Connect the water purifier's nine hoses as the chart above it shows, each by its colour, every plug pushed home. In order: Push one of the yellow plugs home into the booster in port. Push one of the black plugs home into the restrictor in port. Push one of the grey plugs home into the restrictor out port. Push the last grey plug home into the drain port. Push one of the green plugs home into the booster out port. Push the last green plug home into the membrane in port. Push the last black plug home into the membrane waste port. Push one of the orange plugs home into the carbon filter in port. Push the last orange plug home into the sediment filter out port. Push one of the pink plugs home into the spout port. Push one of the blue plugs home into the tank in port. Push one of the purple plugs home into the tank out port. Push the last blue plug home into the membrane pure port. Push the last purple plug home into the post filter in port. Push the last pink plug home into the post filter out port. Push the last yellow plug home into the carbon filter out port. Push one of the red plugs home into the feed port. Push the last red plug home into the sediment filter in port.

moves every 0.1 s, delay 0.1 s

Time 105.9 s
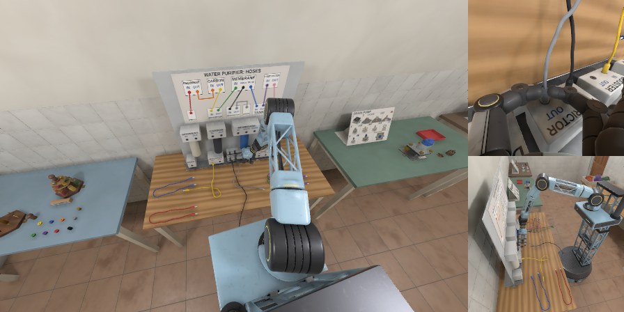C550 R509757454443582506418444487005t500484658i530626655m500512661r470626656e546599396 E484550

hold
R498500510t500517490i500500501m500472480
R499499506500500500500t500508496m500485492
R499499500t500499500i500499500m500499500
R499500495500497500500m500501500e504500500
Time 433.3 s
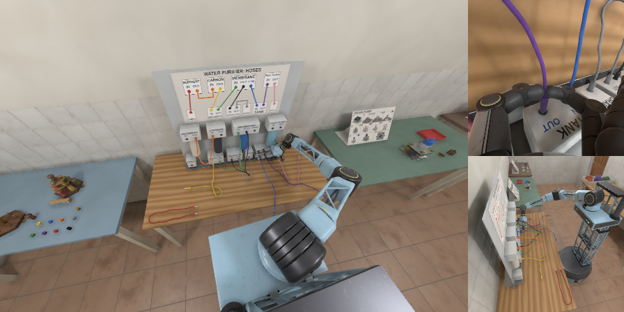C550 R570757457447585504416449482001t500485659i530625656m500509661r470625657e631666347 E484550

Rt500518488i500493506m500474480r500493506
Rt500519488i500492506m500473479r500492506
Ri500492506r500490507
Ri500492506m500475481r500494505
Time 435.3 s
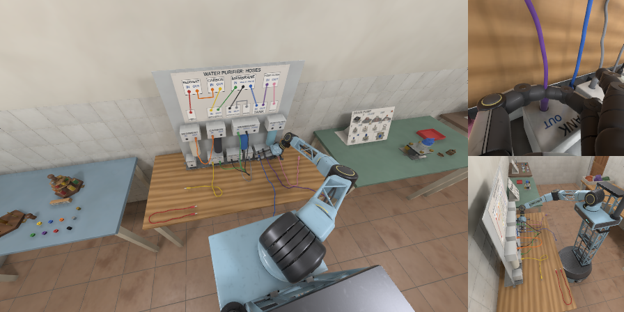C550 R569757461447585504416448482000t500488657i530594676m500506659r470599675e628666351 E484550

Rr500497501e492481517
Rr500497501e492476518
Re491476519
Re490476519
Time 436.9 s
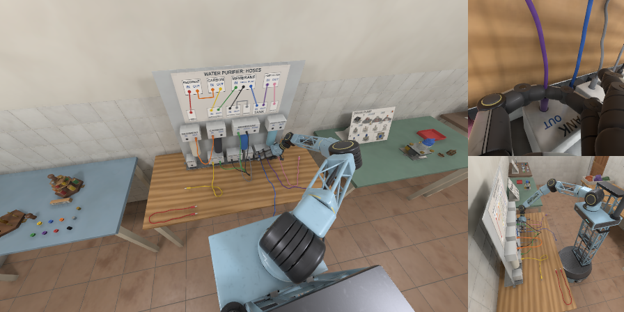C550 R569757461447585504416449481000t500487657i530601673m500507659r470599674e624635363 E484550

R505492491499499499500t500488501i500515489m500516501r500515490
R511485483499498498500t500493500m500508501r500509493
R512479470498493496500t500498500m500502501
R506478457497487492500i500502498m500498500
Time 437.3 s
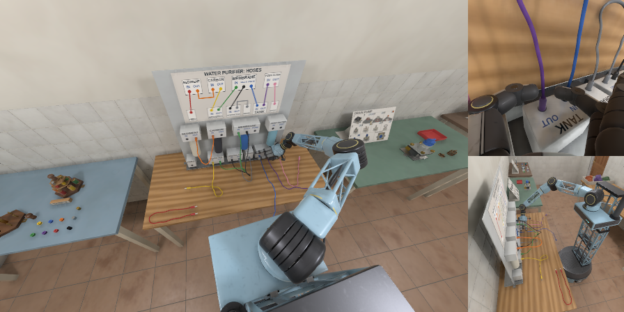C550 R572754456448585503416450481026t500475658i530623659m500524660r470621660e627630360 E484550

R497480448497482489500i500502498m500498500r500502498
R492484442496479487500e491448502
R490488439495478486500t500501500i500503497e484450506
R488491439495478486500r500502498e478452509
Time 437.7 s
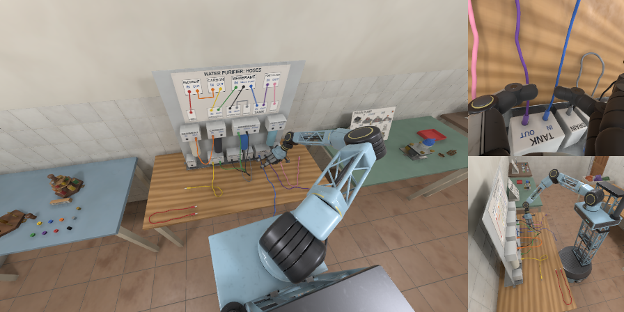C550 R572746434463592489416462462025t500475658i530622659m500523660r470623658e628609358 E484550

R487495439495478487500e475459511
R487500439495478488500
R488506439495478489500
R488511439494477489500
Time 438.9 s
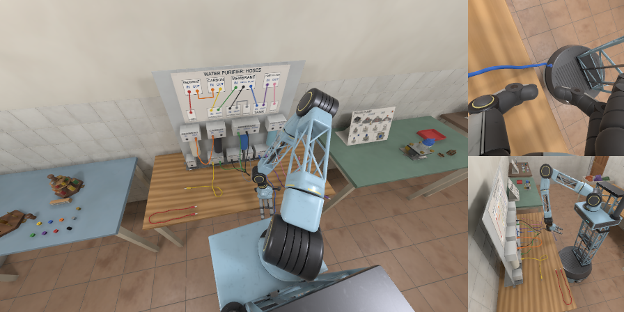C550 R559756361535591477473486405024t500475658i530622659m500523660r470622659e577588386 E484550

R498515445496473495500e458550522
R499522460497474495500e458560519
R500528469498475495500
R500532477499477495500
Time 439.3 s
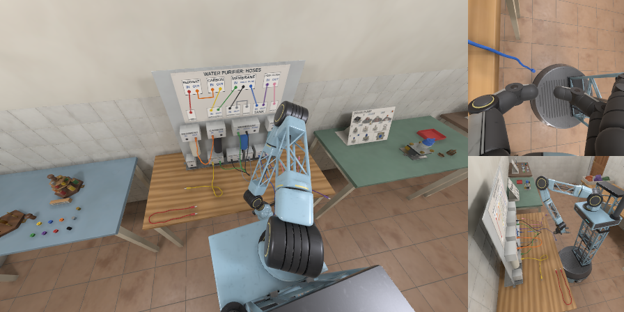C550 R558763336550586493517482403024t500475658i530622659m500523660r470622659e559609395 E484550

R500535486501478496500e457566505
R500538492503478496500e459567500
R501540495504479496500e458569493
R501542499505479497500e458566488
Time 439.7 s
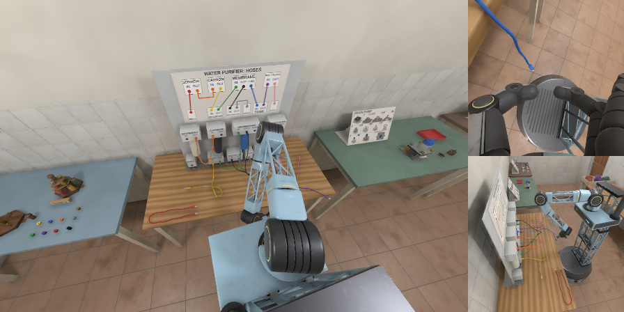C550 R558778329555583511547480414024t500475658i530622659m500523660r470622659e541637398 E484550

R501544501506479498500e461566483
R502547503506478498500e464566478
R503550506507478498500e466565474
R506544510506481499500e468552474
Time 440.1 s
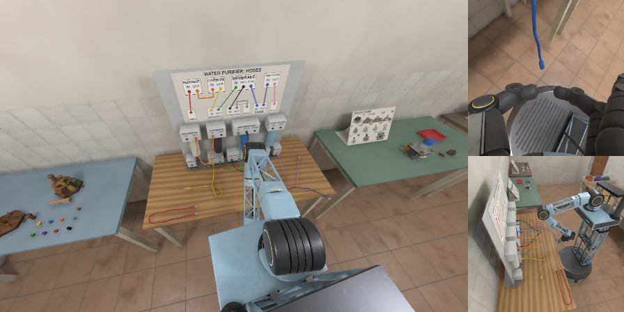C550 R559798330551578535571484431024t500475658i530622659m500523660r470622659e524665391 E484550

R509531513504488500500e476530482
R508517512502494500500
R504507506
hold
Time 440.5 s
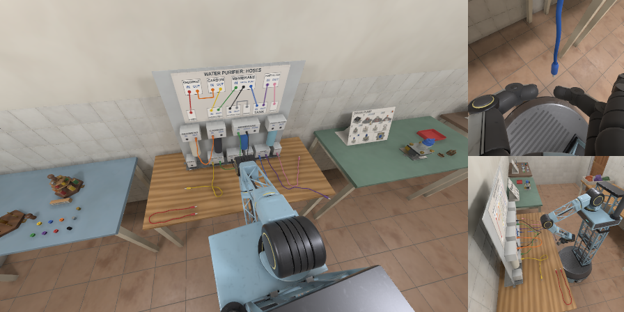C550 R562812336544575549583487446024t500475658i530622659m500523660r470622659e514681383 E484550

hold
R505501503500503498500
R511503507501507495500
R515505510501509492500
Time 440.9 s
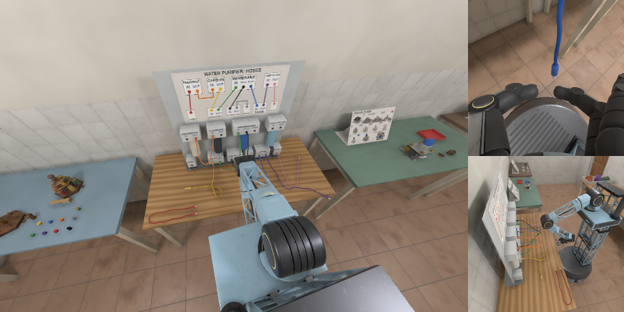C550 R563812336546574549582486444024t500475658i530622659m500523660r470622659e514680384 E484550

R516505510500509492500e510497504
R515505510500508493500e511497504
R514505510500506495500e509497503
R512504510e507498502
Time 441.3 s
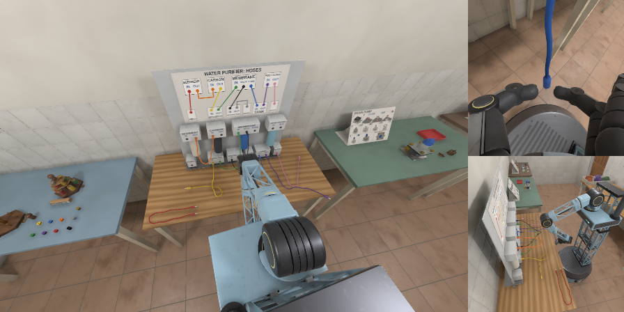C550 R570814340559568542572478434024t500475658i530622659m500523660r470622659e518679385 E484550

R511504509500501499500e506499502
R507503506
hold
hold
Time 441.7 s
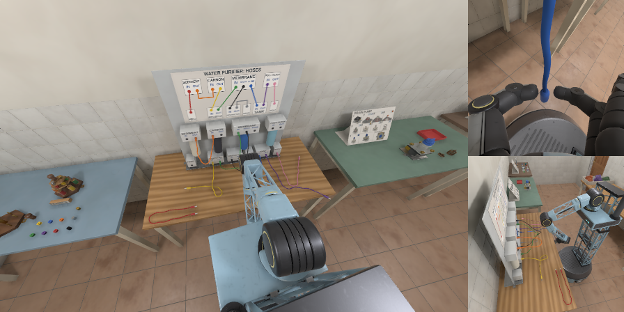C550 R574816344562567541570476432024t500475658i530622659m500523660r470622659e520679385 E484550

hold
R499503497
R499506495
R499505496
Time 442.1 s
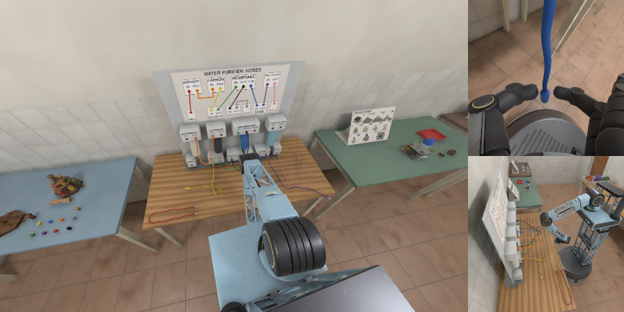C550 R574816344562567541570476432024t500475658i530622659m500523660r470622659e520679385 E484550

hold
hold
hold
R499494501
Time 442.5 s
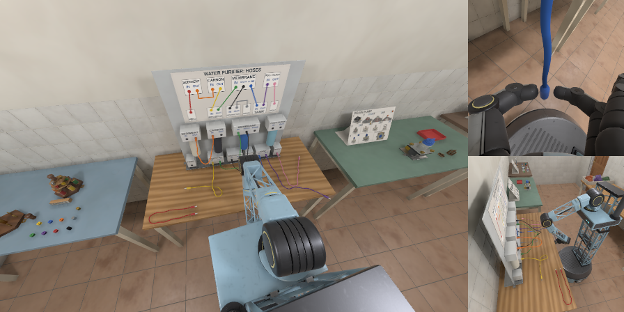C550 R574818343562567541570476432024t500475658i530622659m500523660r470622659e520681384 E484550

R498489502
R498492501
hold
hold
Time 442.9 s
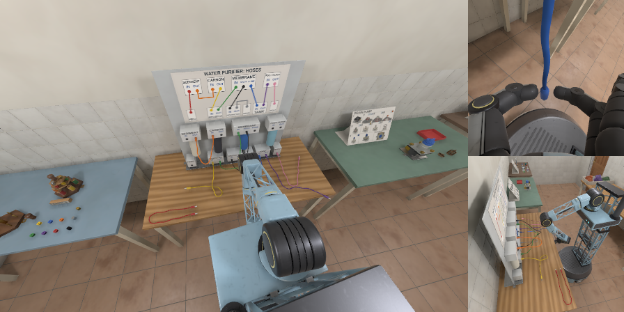C550 R573815343562567541570476432024t500475658i530622659m500523660r470622659e519678386 E484550

Rt500501500i500503497m500498500r500502498
Rt500504500m500495500
hold
Rt500504500i500503497m500495500r500503497
Rt500504500m500495500
Rm500495500
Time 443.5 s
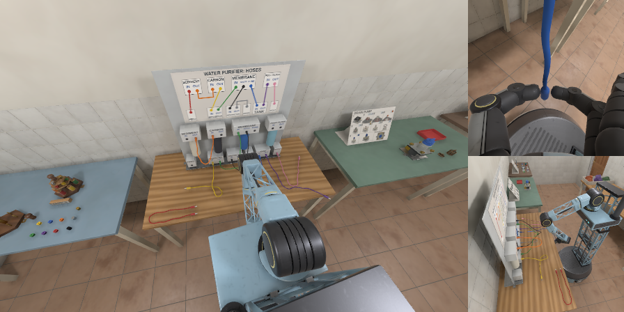C550 R573815343562567541570476432016t500479658i530621660m500518660r470621660e519678385 E484550

Rt500504500m500495500
Rt500502498i500503497m500495497r500503497
Rt500508494i500499500m500485490r500499500
Rt500514490i500496503m500476483r500496503
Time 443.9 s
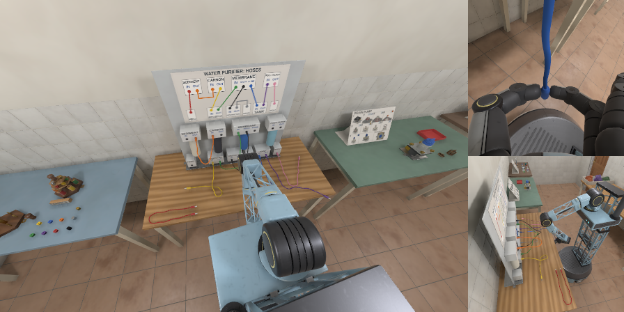C550 R573815343562567541570476432011t500481658i530621660m500515661r470621660e519678385 E484550

Rt500516490i500494505m500475483r500494505
Rt500516491i500495504m500474484r500495504
Ri500496503r500496503
Rr500496502
Rt500516491i500497502r500497502
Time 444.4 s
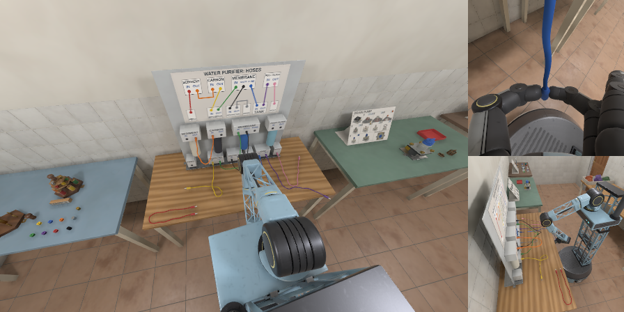C550 R573815343562567541570476432008t500482656i530612668m500513659r470612668e519678385 E484550

R500498500
R498488499i500498501r500495503e502491504
R497475498500499500500r500496502e499484506
R499461495502494501500i500498501m500474483r500497502e492482506
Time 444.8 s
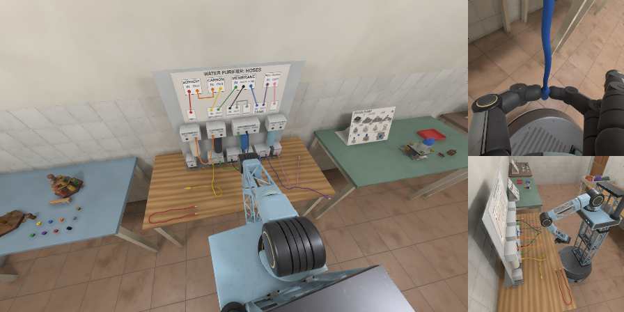C550 R573813343562567541570476432008t500482657i530608670m500513659r470608670e519677386 E484550

R501450493504489502500i500496502r500497502e486485504
R503443492505485502500i500496502r500496502e484492500
R505439495506483502500i500495502r500498501e481496498
R504438503507485502500i500495502r500499500e482492499
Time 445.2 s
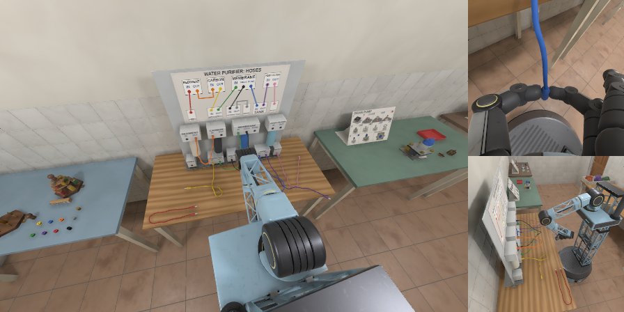C550 R573792340554567552579481442008t500482657i530604672m500513659r470603673e515670388 E484550

R501441513507489502500i500495503r500498501e485482502
R498449524506495501500i500494503e488465507
R496458531505500500500e493451511
R494466534504504499500i500498501r500498501e487444508
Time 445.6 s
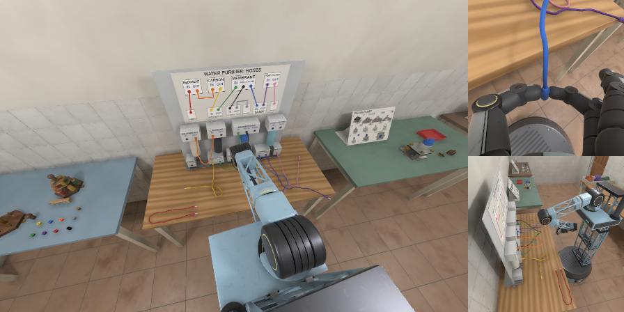C550 R573767345542564565588487455008t500482657i530598675m500513659r470601674e508659390 E484550

R494474533503507499500i500498500e485442505
R493479532502508499500e491439505
R493481531500509499500
R494483530499511500500e504436500
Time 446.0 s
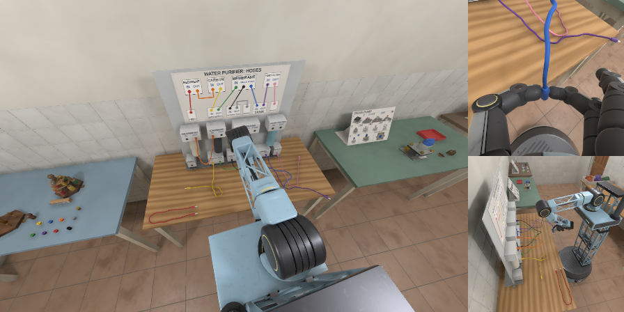C550 R571755360548561563584489447008t500482657i530594676m500513659r470599675e504634393 E484550

R493484530499512501500e508436498
R494485530499513501500e508440495
R495485528498514502500e510441492
R494485527497516504500e515440490
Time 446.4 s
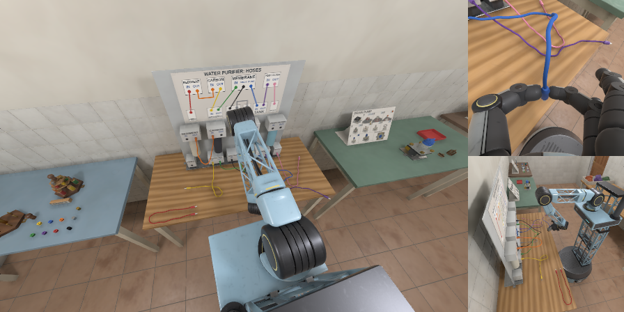C550 R568748373558562553573489433008t500482657i530594676m500513659r470599675e506607392 E484550

R494485526497519506500e516441487
R495485526497520507500e519445486
R496485523497523511500
R497484520497527515500
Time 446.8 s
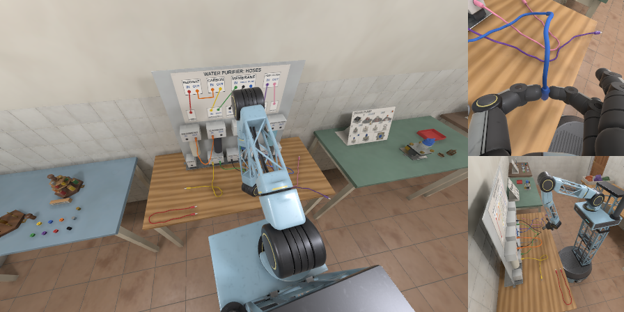C550 R566741384565568534554491416008t500482657i530594676m500513659r470599675e512582387 E484550

R498483515498529518500
R498483511500529521500e549455480
R500484507502528521500e555461480
R502485503503526521500e555467480
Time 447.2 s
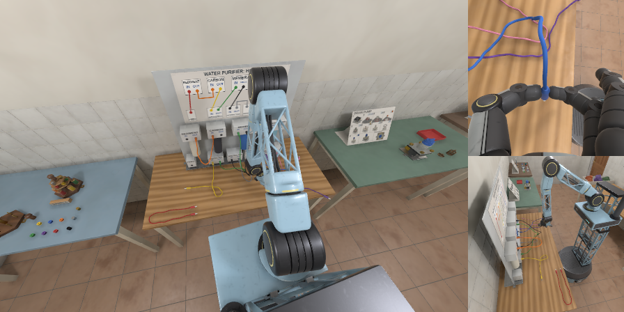C550 R564734390553584508516499401008t500482657i530594676m500513659r470599675e529561379 E484550

R501485502504524520500e554472479
R500483502505523518500e553475477
R501483501505522517500e548478475
R500482503505520516500e545481475
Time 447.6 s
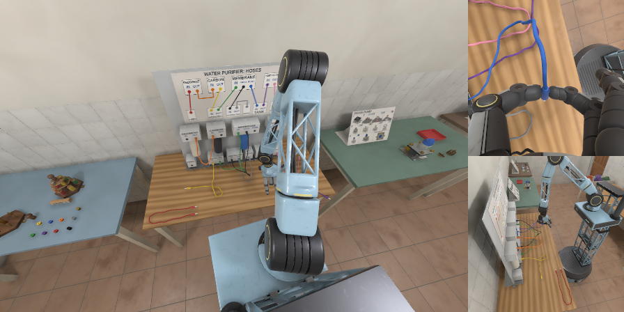C550 R563727392528596499479505402008t500482657i530594676m500513659r470599675e550548370 E484550

R498480506504519514500e546483474
R497479507503519513500e547486473
R497478509501517513500e547490473
R495477512499515512500e544493475
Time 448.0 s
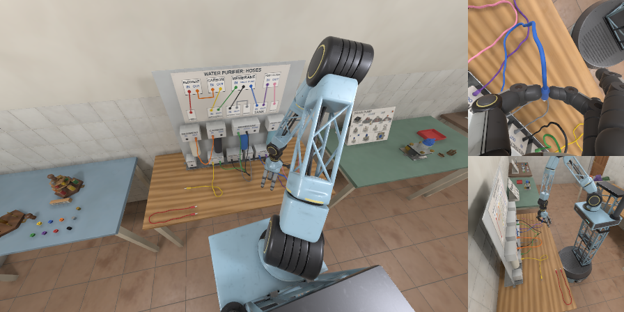C550 R562718395508600501450505414008t500482657i530594676m500513659r470599675e567540358 E484550

R493477514499515512500e539496478
R493477515498515512500e532497480
R492474519497515513500e534501481
R488470526496516514500
